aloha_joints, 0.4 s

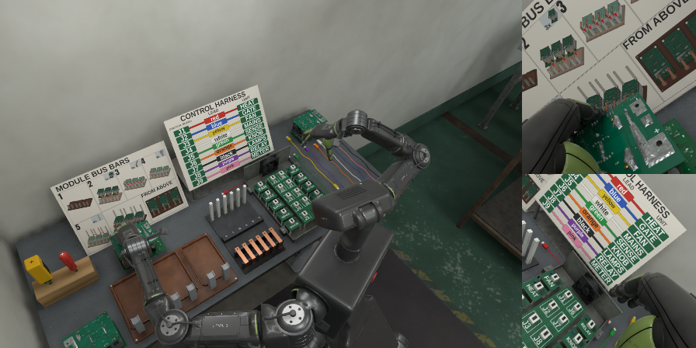R joints 106 101 -65 132 95 -90 33, 312 -381 298, 1 0 -100, 100 -1 1, 96, tips 15 -12 123, 21 106 124, 4 106 125, -13 107 122, -28 104 102. L joints 77 38 -80 66 73 -41 9, 688 225 85, 15 -6 -99, -93 34 -16, 96, tips 14 9 124, 21 -111 122, 3 -104 126, -12 -107 121, -28 -103 102. Torso joints 399. Base. Camera -27 558 1339, 33 -54 -78, -82 -57 5
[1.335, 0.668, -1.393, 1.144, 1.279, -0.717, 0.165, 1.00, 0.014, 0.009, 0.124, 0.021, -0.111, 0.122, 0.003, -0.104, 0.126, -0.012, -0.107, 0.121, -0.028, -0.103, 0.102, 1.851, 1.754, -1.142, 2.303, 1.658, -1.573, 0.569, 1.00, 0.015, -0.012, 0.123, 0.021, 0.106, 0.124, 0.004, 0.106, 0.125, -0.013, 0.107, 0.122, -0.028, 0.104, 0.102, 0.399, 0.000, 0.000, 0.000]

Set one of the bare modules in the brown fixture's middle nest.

[1.392, 0.709, -1.368, 1.187, 1.395, -0.786, 0.032, 0.90, 0.013, -0.037, 0.125, 0.020, -0.081, 0.129, 0.005, -0.082, 0.125, -0.012, -0.096, 0.123, -0.028, -0.105, 0.101, 1.852, 1.756, -1.141, 2.304, 1.660, -1.574, 0.568, 1.00, 0.015, -0.012, 0.123, 0.021, 0.106, 0.124, 0.004, 0.106, 0.125, -0.013, 0.107, 0.122, -0.028, 0.104, 0.102, 0.399, 0.000, 0.000, 0.000]
